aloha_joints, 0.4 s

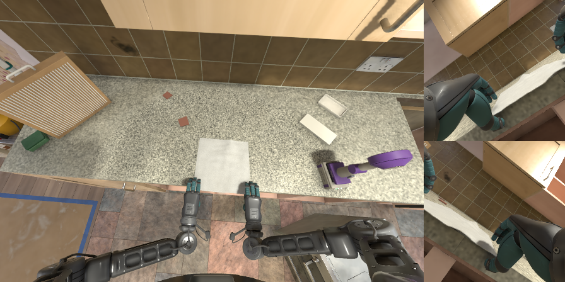R joints 21 42 -111 106 -68 -100 122, 281 -157 922, 71 -5 -70, 70 -4 71, 43, tips 15 18 124, 21 76 125, 4 76 125, -12 77 122. L joints -5 34 -77 101 -87 -72 112, 296 65 922, 71 -6 -70, -70 5 -72, 44, tips 15 -17 125, 21 -76 125, 4 -77 125, -12 -77 121. Torso joints 719. Head 0 69. Camera 216 0 1697, 36 0 -93, 0 -100 0
[-0.094, 0.588, -1.339, 1.771, -1.525, -1.256, 1.951, 0.46, 0.015, -0.017, 0.125, 0.021, -0.076, 0.125, 0.004, -0.077, 0.125, -0.012, -0.077, 0.121, 0.368, 0.730, -1.937, 1.844, -1.189, -1.740, 2.126, 0.45, 0.015, 0.018, 0.124, 0.021, 0.076, 0.125, 0.004, 0.076, 0.125, -0.012, 0.077, 0.122, 0.719, 0.002, 1.200]

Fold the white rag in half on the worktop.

[-0.098, 0.594, -1.337, 1.789, -1.522, -1.257, 1.939, 0.35, 0.015, -0.023, 0.124, 0.021, -0.072, 0.125, 0.004, -0.071, 0.125, -0.012, -0.072, 0.121, 0.369, 0.738, -1.936, 1.865, -1.193, -1.743, 2.113, 0.35, 0.015, 0.023, 0.124, 0.021, 0.071, 0.125, 0.004, 0.070, 0.125, -0.012, 0.071, 0.122, 0.719, 0.003, 1.200]
